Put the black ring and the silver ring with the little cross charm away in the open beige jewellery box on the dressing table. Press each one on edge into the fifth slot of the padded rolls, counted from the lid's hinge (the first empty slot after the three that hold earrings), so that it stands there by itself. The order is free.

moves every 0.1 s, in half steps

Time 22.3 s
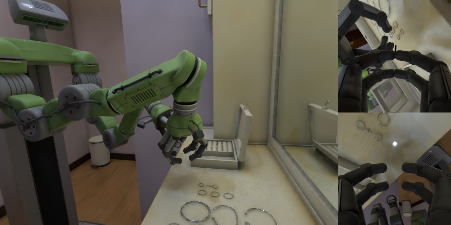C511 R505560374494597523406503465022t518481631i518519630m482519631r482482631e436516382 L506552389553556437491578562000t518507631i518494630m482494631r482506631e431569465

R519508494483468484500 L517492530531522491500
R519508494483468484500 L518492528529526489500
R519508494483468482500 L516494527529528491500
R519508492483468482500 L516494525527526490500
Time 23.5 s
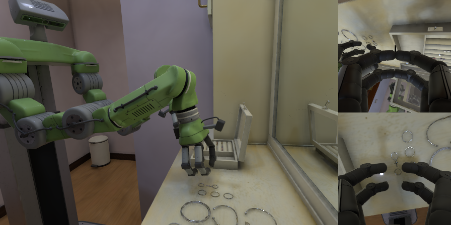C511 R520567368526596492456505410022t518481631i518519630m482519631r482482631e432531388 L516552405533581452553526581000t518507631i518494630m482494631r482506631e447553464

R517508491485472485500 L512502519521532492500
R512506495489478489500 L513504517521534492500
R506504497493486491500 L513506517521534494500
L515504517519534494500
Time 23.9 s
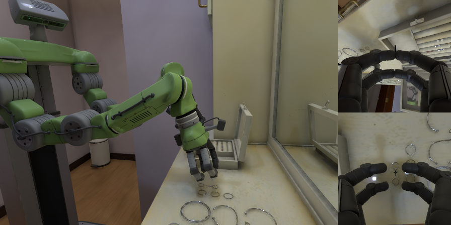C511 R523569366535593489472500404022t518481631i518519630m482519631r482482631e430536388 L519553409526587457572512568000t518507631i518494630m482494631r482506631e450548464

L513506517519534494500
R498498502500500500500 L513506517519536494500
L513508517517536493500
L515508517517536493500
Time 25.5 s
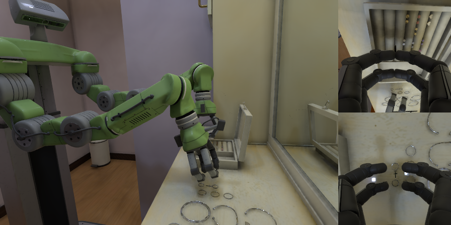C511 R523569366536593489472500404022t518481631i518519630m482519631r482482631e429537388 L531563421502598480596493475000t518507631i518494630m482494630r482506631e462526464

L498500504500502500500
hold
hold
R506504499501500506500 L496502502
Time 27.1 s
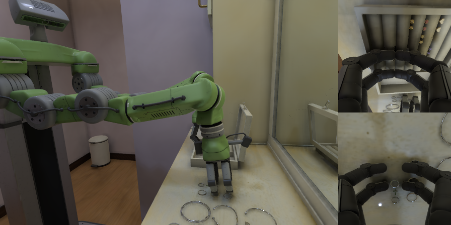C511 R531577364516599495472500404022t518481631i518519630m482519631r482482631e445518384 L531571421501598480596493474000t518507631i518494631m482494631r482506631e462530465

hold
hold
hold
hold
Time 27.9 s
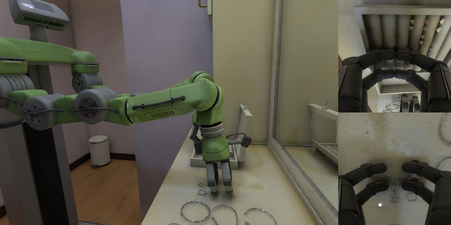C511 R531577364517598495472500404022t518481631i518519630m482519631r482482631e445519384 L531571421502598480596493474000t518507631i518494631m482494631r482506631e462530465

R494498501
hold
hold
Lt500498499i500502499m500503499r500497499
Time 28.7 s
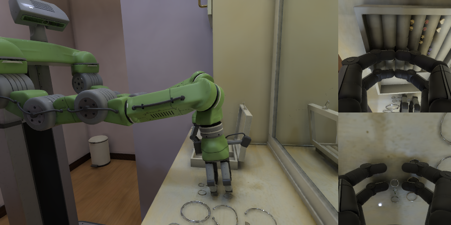C511 R531577364516599495472500404022t518481631i518519630m482519631r482482631e444519384 L531571421502598480596493474000t518508631i518494631m482493631r482507631e462530465

Lt500504500i500496500m500497499r500503499
Lt500505500i500491501m500494500r500506500
Li500490500
Li500490501
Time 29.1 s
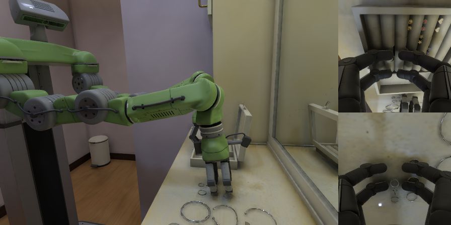C511 R531577364516599495472500404022t518481631i518519630m482519631r482482631e444519384 L531571421502598480596493474008t518513631i518489630m482488631r482512631e462530465

Li500492501m500498500
hold
hold
hold
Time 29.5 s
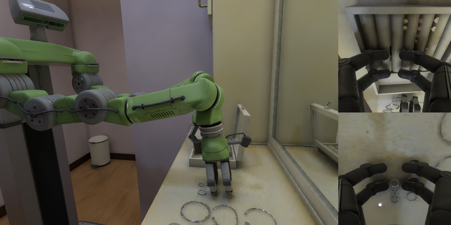C511 R531577364516599495472500404022t518481631i518519630m482519631r482482631e444519384 L531571421501598480596493474014t518514631i518484630m482486631r482514631e462530465

hold
L496494502i500498502
L496488502
L496476502i500499502
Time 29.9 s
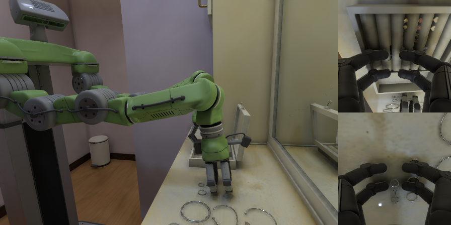C511 R531577364516599495472500404022t518481631i518519630m482519631r482482631e444519384 L531571421501598480596493474016t518514631i518482631m482486631r482514631e462530465

L496464502500498498500i500502500
L494460501498492500500i500503499
L492466501496486500500i500503499
L488474501494478499500
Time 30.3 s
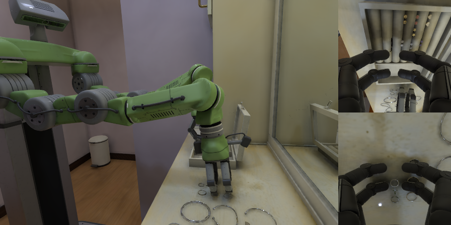C511 R531577364516599495472500404022t518481631i518519630m482519631r482482631e444519384 L530564421503598479597493478014t518514631i518484631m482486631r482514631e461528465

L484484499492468501500
L484490497490464501500
L484492497488464501500
L482492496488464501500
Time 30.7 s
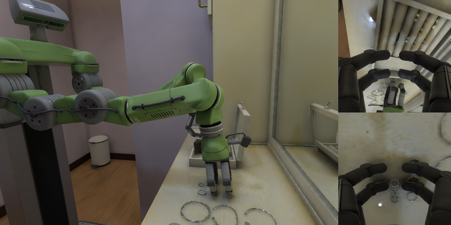C511 R531577364516599495472500404022t518481631i518519630m482519631r482482631e444519384 L528561420509596473600492504013t518514631i518485631m482486631r482514631e458534466

L482492498488462503500
L484492499488464503500
L486492497486464503500
L484492497486466503500
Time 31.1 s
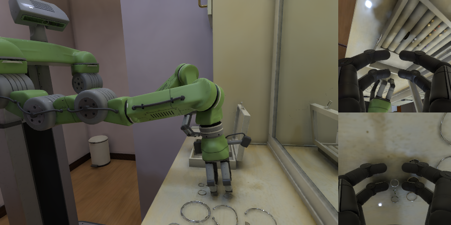C511 R531577364516599495472500404022t518481631i518519630m482519631r482482631e444519384 L525560419515594468596494527013t518514631i518485631m482486631r482514631e455541467

L484494497486466505500
L484492497484466505500
L484492497484464505500
L484492499483466507500
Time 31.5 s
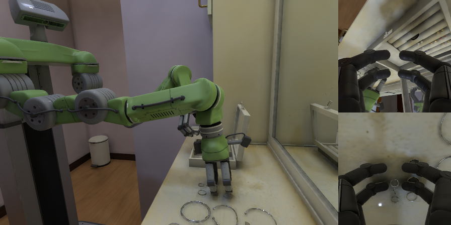C511 R531577364516599495472500404022t518481631i518519630m482519631r482482631e444519384 L522558418522590462584502554013t518514631i518485631m482486631r482514631e452547469

L484492497481468506500
L484494499481466506500
L484494497481466506500
L486492497481468506500
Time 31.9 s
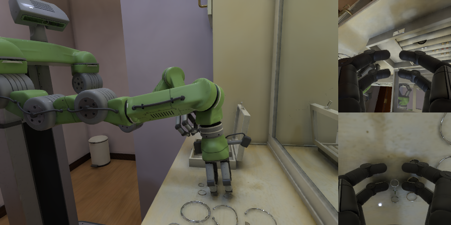C511 R531577364516599495472500404022t518481631i518519630m482519631r482482631e444519384 L520557417528585456568514572013t518514631i518485631m482486631r482514631e449553470

L484492497479468506500
L484492497479468508500
L484494497479470508500
L484492499477470508500
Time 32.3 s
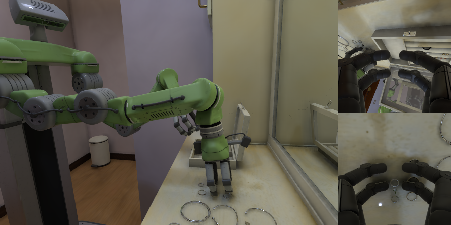C511 R531577364516599495472500404022t518481631i518519630m482519631r482482631e444519384 L517555416534581452551527582013t518514631i518485631m482486631r482514631e445558471

L484492499477470508500
L484492497477470510500
L484494497475472510500
R496498502 L484492497475472510500
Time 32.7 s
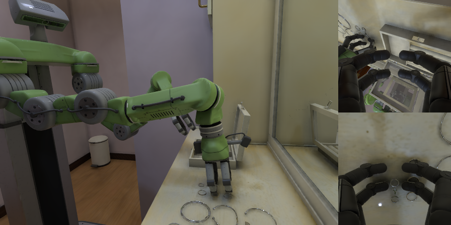C511 R531577364516599495472500404022t518481631i518519630m482519631r482482631e444519384 L514554415541574446528546584013t518514631i518485631m482486631r482514631e441563472

L484492497475472510500
L482492496473474510500
L482492496473474510500
L480490494473474510500
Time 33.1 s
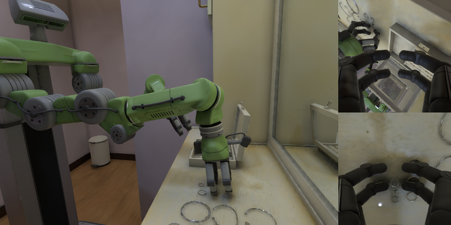C511 R531577364516599495472500404022t518481631i518519630m482519631r482482631e444519384 L511552414547567442508562578013t518514631i518485631m482486631r482514631e436568474

L480490494471476509500
L480492494471478507500
L480492496471478507500
L482492496475482508500
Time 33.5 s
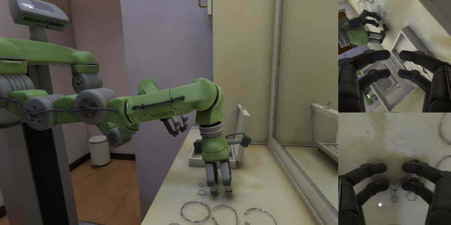C511 R531577364516599495472500404022t518481631i518519630m482519631r482482631e444519384 L508550412553557438491577563013t518514631i518485631m482486631r482514631e431573475

L486494497484488505500
L492496497490494503500
L496498500
L498498502498498500500
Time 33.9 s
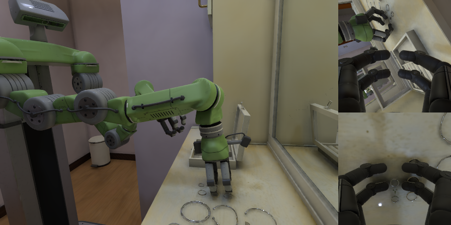C511 R530577364516599495472500404022t518481631i518519630m482519631r482482631e444519384 L506549412555553436485582555013t518514631i518485631m482486631r482514631e428575476

hold
hold
hold
R498502502
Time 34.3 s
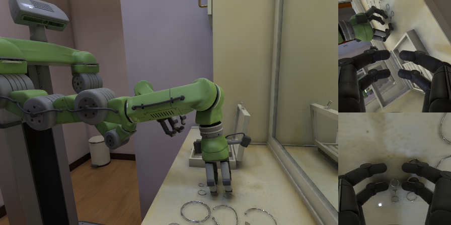C511 R531577364517599495472500404022t518481631i518519630m482519631r482482631e444519384 L506549412556553436485582555013t518514631i518485631m482486631r482514631e428575476

R498504502
R498506502
R496504502
Rm500500501r500499500
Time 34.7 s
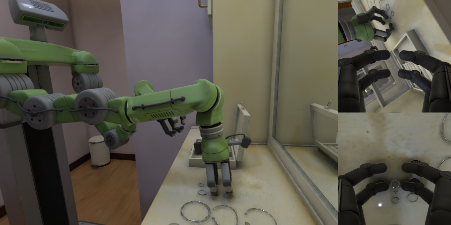C511 R531578364517598495472500404022t518481631i518519630m482519630r482482630e445519384 L506549412556553436485582555013t518514631i518485631m482486631r482514631e428575476

hold
hold
Rt500505500i500495500m500496501r500504500
Rm500496501
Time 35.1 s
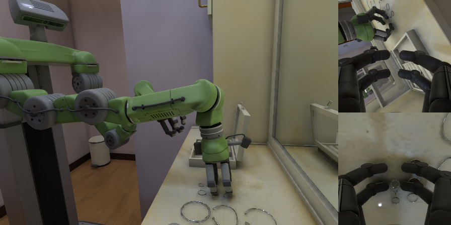C511 R531578364516599495472500404017t518484631i518517630m482516630r482483630e445519384 L506549412556553436485582555013t518514631i518485631m482486631r482514631e428575476

Rm500496500
Rt500503500i500495500m500496500r500504500
Rt500503500i500495500m500496501r500504501
Rt500503500i500495500m500499501r500501501
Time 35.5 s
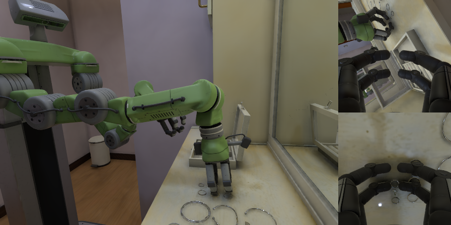C511 R531578364516599495472500404009t518487631i518512630m482514630r482486630e445519384 L506549412556553436485582555013t518514631i518485631m482486631r482514631e428575476

Rt500503500i500495500m500501500r500499500
Rt500504500i500495500
Rt500504500i500495500r500499500
Rt500504500
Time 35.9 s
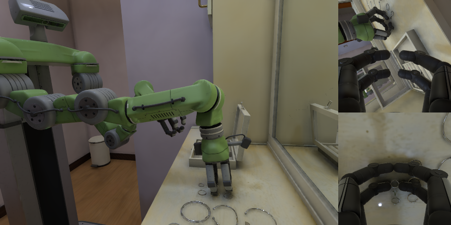C511 R531578364516599495472500404000t518492631i518506631m482514630r482486630e445519384 L506549412556553436485582555013t518514631i518485631m482486631r482514631e428575476

Rt500504500
Rt500500499i500498499m500499500r500501500
R496504502t500500498i500496497m500498499r500502499
Rt500501498m500497499r500503499
Ri500496498
R496504500
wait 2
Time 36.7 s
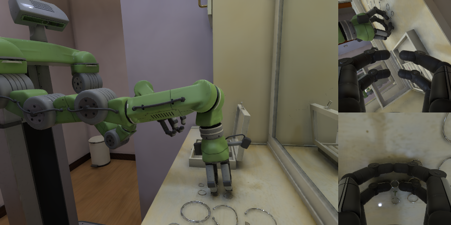C511 R531578364516599495472500404000t518492630i518505630m482514629r482486629e445519384 L506549412556553436485582555013t518514631i518485631m482486631r482514631e428575476

R496498502
R496492502
R496482502500502500500
R492470501502504502500
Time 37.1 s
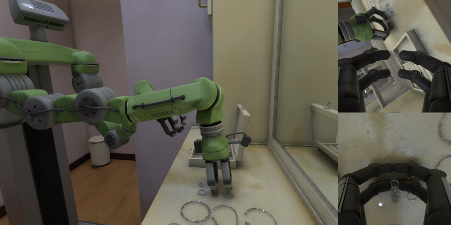C511 R531577364516599495472500404000t518492630i518505630m482514630r482486630e445518384 L506549412556553436485582555013t518514631i518485631m482486631r482514631e428575476

R483468507506512505500e504488496 Le502498500
R475474510509520509500e502488496
R471482511513528513500e503482494
R469482511515532515500i500497499
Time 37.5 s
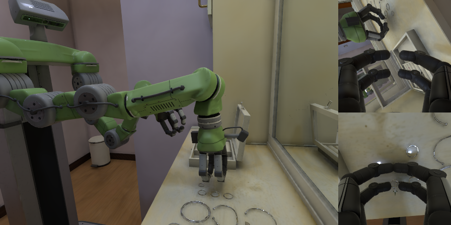C511 R526571366509600500456504410000t518492630i518505630m482514630r482486630e445516383 L506549412556553436485582555013t518514631i518485631m482486631r482514631e428575476

R465482513515534515500
R463480515517534516500e501494490 Le502498500
R462482517517534516500t500501499i500498498
R465482515517534516500 L498500500
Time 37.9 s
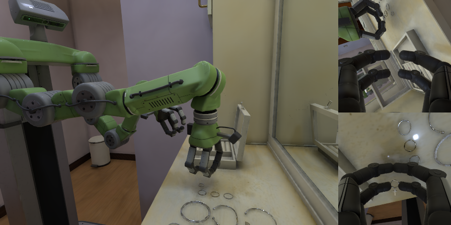C511 R519567369500599511435508424000t518492630i518505630m482514630r482486630e445514382 L506549412556553436485582555013t518514631i518485631m482486631r482514631e428575476

R463484513517532516500 L497500492
R463484513517532516500 L496500482
R463484515515534515500 L495500465
R463484515515534517500 L494502453
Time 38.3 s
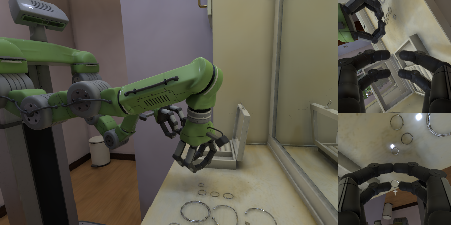C511 R512564372493597523418508443000t518492630i518505630m482514630r482486630e443513379 L506550406556553436485582555013t518514631i518485631m482486631r482514631e428574474

R463484513517534516500 L493504445500502500500
R465484513517532516500 L491504441
R465484515517532516500 L491502441
R467484513515528515500 L491500445
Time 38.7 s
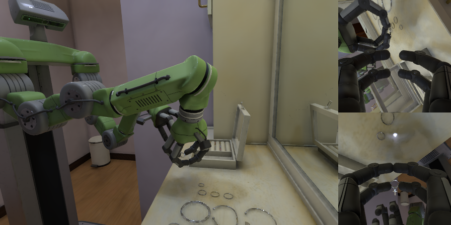C511 R506561374490593536406503465000t518492630i518505630m482514630r482486630e440513377 L505551394555553436485582556013t518514631i518485631m482486631r482514631e428572469

R473490510511522511500 L491502461
R483492509507514507500 L496500476
R490496505504506504500 L497500490
R496496504502502502500
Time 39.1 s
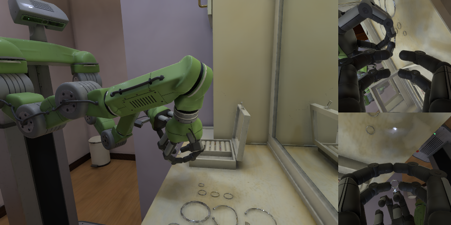C511 R503560376489591541404500474000t518492630i518505630m482514630r482486630e437513376 L504551389555553436485582556013t518514631i518485631m482486631r482514631e428571465

hold
hold
R496498502 L500500500
L502504496
L505508490
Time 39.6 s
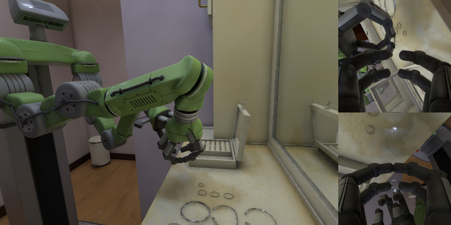C511 R503560376489591541403500474000t518492630i518505630m482514630r482486630e437513376 L504552388555553436486582555013t518514631i518485631m482486631r482514631e428571465

L505510486
L505510484
L505512486
L503508488
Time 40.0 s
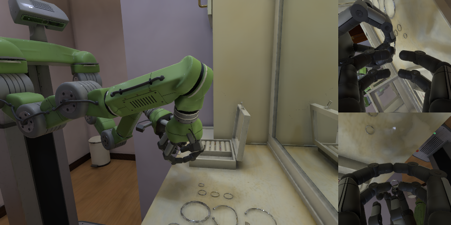C511 R503560376489591541403500474000t518492630i518505630m482514630r482486630e437513376 L506554385555553436485582556013t518514631i518485631m482486631r482514631e428571464

L503504494
L500502498
hold
hold
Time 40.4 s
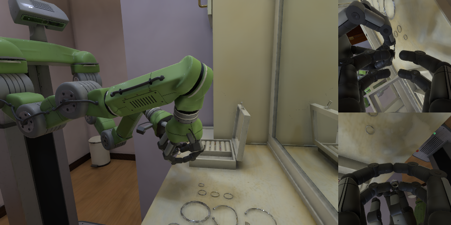C511 R503560376489591541404500474000t518492630i518505630m482514630r482486630e437513376 L506555384555553436486582555013t518514631i518485631m482486631r482514631e428571464

hold
Lt500495500i500506500m500505500r500495500
hold
Lm500505500r500495500
Lt500496500i500506500m500505500r500494500
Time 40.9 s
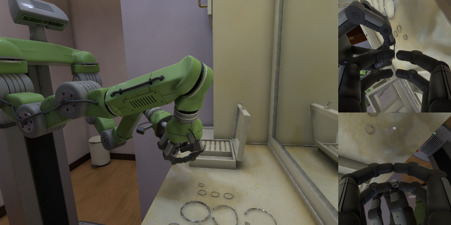C511 R503560376489591541404500474000t518492630i518505630m482514630r482486630e437513376 L506555384555553436486582555002t518509631i518491631m482491631r482509631e428571464

Li500506500m500505500r500495500
Lt500496500m500505500
Lt500500499i500502498m500502499r500498499
Rm500497499 Lt500498497i500505495m500504496r500495496
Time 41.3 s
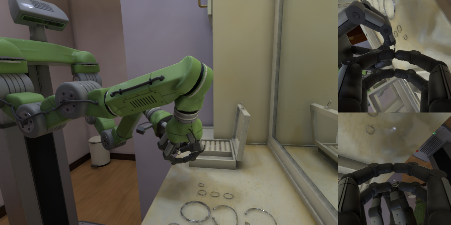C511 R503560376489591541403500474000t518492630i518505630m482514630r482486630e437513376 L506555384555553436486582555000t518508631i518493632m482493631r482506632e428571464

Lt500496496i500508494m500507494r500492494
Lt500495496m500508495r500492494
Rr500503499 Lt500495497i500508496r500492495
Rt500500499i500499499m500498499r500502499
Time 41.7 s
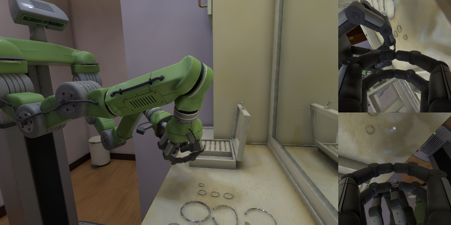C511 R503560376489591541404500474000t518492630i518505630m482514630r482486630e437513376 L506555384555553436486582555000t518507630i518494630m482494630r482506630e428571464

Rt500495500i500506500m500501500r500499500
Rt500489501i500514501m500505500r500495500
Rt500488501i500515501m500506500r500494500
Rt500492500
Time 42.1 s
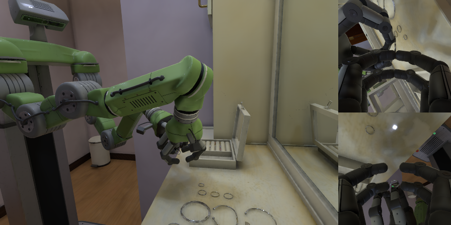C511 R503560376489591541404500474021t518481631i518517631m482518630r482482630e437513376 L506555384555553436486582555000t518507630i518494630m482494630r482506630e428571464

Rt500498499i500505500
hold
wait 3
L498494504
L497492510
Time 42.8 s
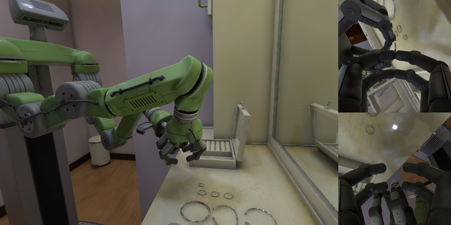C511 R503560376489591541404500474024t518480630i518520631m482520630r482480630e437513376 L506555384555553436486582555000t518507630i518494630m482494630r482506630e428571464

R496496500498498500500 L496488518502500500500
R494494495496496498500 L496482526506502499500
R491488485491492493500 L499480530510508497500
R488484475487484489500 L505484531518516496500
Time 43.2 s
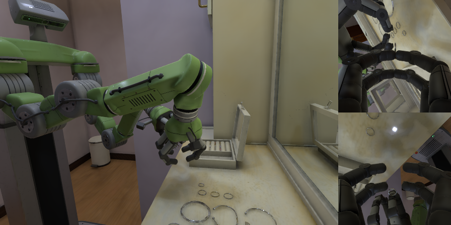C511 R502559374490592538404502471024t518480630i518520631m482520630r482480630e436512376 L506552388554555437488580559000t518507630i518494630m482494630r482506630e429570465

R485480465483480484500e484502503 L512488527525520494500
R483478460479476484500e482504502 L514490525527524492500e518480498
R484476458477476484500e480504504 L514492523527526490500e535474493
R484476458478474482500e480506502 L512494521529526491500e535474491
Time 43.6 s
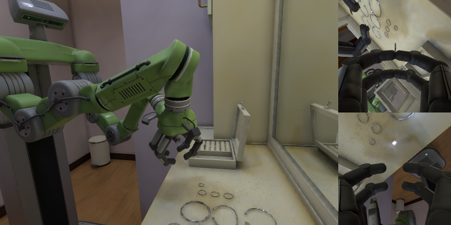C511 R500555365496597524411507455024t518480630i518520631m482520630r482480630e432512377 L508551393547564439503568573000t518507630i518494630m482494630r482506630e435565464

R484476456478474482500e478510502 L514494521527526492500e533472495
R482474456477474484500e478510502 L512494519527528492500e531470495
R482476458479476484500e480512500 L512496519525530490500
R483478460479478484500e478512500 L512498519525530490500e514484499
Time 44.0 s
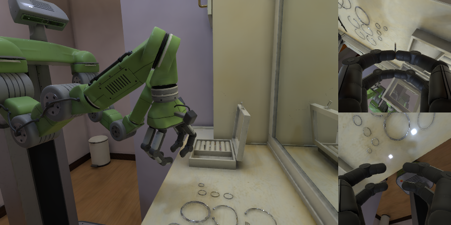C511 R497550355506599509422510438024t518480630i518520631m482520630r482480630e426515377 L511550397540572443523552582000t518507630i518494630m482494630r482506630e441559463

R487482469483482486500 L512500519525530492500e526474496
R490486479487486491500 L513500517525530494500
R495492490 L513500515523530492500
R496496496 L511502515521532492500
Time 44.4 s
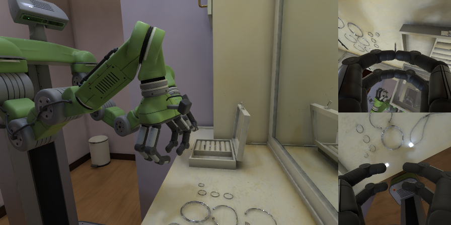C511 R496547350513599501429510430024t518480630i518520631m482520630r482480630e422516377 L514551400533579448541538583000t518507630i518494630m482494630r482506630e446554463

L511502517521532492500
L511504517519534494500
L511504515519534494500
L511504513519534494500
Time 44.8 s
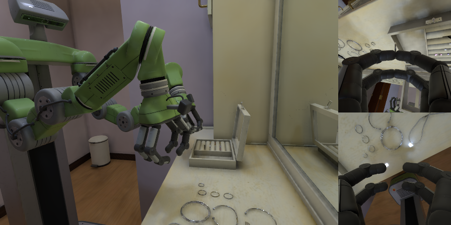C511 R495547349513599500429509430024t518480630i518520631m482520630r482480630e422516377 L516552404524585453565522573000t518507630i518494630m482494630r482506630e450549463

L511504513517534493500
L511506515517534493500
L511506515517536493500
L511506515514536495500
